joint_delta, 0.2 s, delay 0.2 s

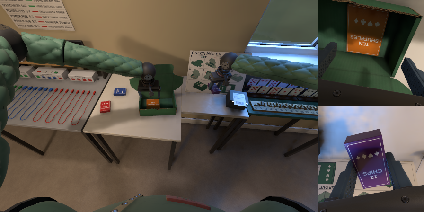R joints 79 58 -94 103 75 -71 37, 785 -358 159, 14 3 -99, -18 98 0, 45. L joints 93 31 -115 107 75 -64 80, 731 53 139, 15 0 -99, 1 100 0, 103. Torso joints 760. Base. Head 0 50. Camera 141 -6 754, 64 0 -77, 0 -100 0

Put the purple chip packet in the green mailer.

R511422490534476469645496 L537624469544536549119495 T499 B500500499
